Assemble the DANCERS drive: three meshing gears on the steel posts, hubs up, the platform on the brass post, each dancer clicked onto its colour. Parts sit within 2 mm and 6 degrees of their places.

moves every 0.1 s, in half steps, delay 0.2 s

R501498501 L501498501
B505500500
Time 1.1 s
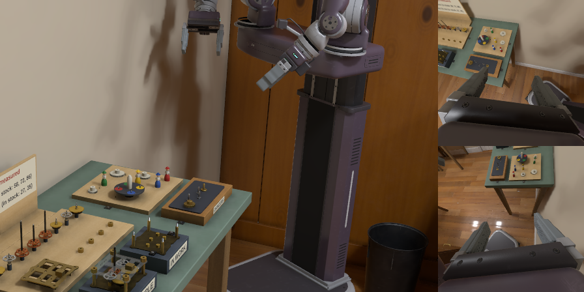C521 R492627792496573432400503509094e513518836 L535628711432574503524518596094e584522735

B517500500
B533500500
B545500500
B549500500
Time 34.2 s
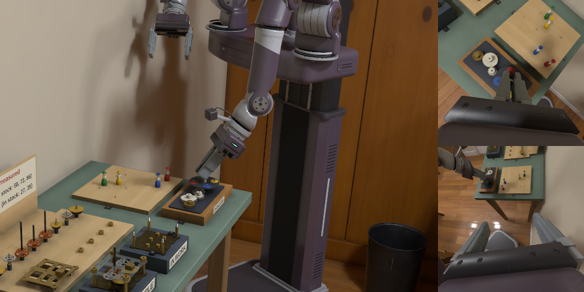C521 R469627772496573432400503509094e489518817 L498678676444582486476500597011e541564699

hold
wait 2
L501500501500500500510
hold
L500496500
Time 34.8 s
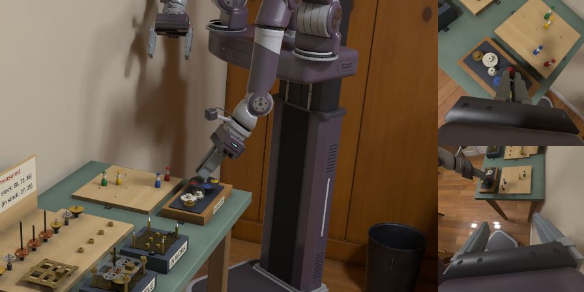C521 R469627772496573432400503509094e489518817 L498678676444582486476500597015e541564700

L501472501
L499444504500500500503
L487430518500502500500
L469434534501504499510
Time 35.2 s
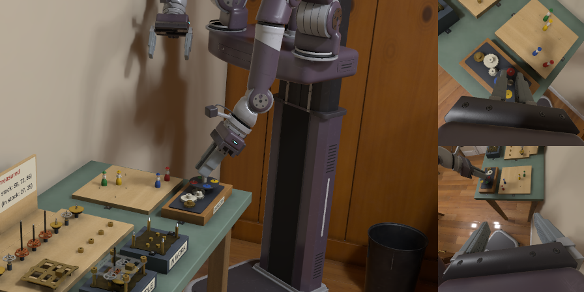C521 R469627772496573432400503509094e489518817 L498675676444582486476500597024e542562700

L448470553501508499500
L433514566501512499500
L426540571501514499500
L431550569501512499500
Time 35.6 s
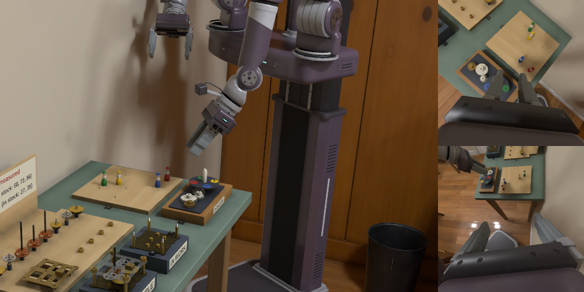C521 R469627772496573432400503509094e489518817 L490666684445582488480500598034e539552707

L447548557500510500500
L462540543500508500503
L480522525
hold
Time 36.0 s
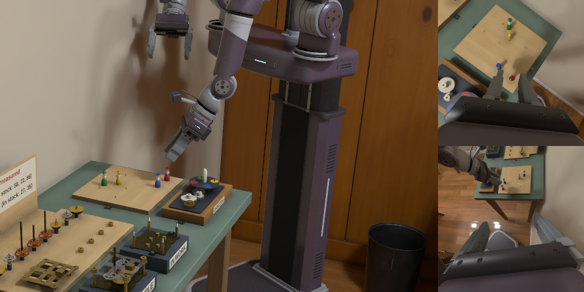C521 R469627772496573432400503509094e489518817 L476676697445583493488500599036e528561714

L501500501
hold
hold
hold
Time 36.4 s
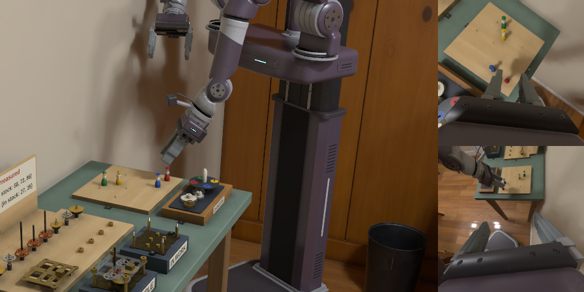C521 R469627772496573432400503509094e489518817 L474678699445583494489500599037e525564716

L501514499500500500493
L501530496
L500532494
L498528496499500501500
L500522497
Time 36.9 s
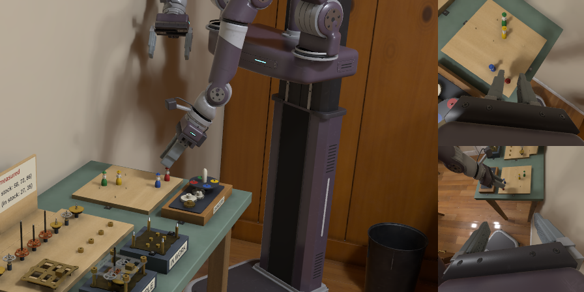C521 R469627772496573432400503509094e489518817 L474681698445583494489500599030e525568715

L503516500
hold
hold
hold
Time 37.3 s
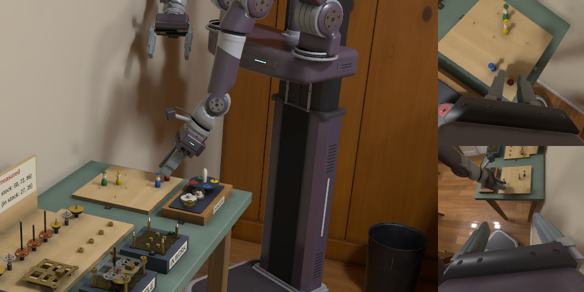C521 R469627772496573432400503509094e489518817 L474687698445583494489500599030e524573714

L501498501500500500476
hold
L501500501
hold
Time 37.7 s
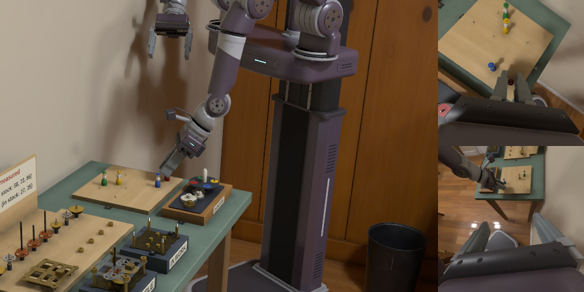C521 R469627772496573432400503509094e489518817 L474687698445583494489500599011e524573714

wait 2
L507484493
L515466484500498500500
L528454466500494500500
L542450449499490499500
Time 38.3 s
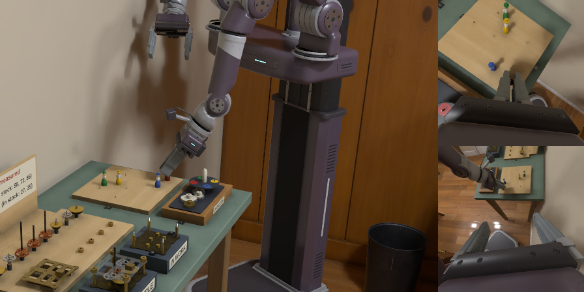C521 R469627772496573432400503509094e489518817 L475686697445583494489500599011e524572713

L550454437501490499500
L550462435501490499500
L547476438500488500500
L542486444499490499500
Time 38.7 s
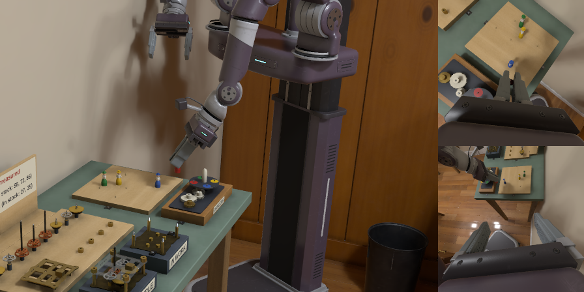C521 R469627772496573432400503509094e489518817 L482676687445583490483500599011e531562709

L532500461499494499500
L520512478500496500500
L509510490
hold
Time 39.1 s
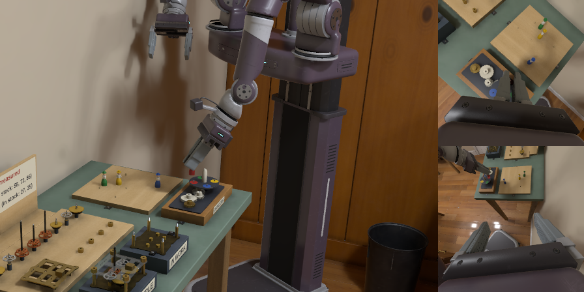C521 R469627772496573432400503509094e489518817 L491673675446583487476500597011e537560702

hold
hold
hold
hold
L500500503
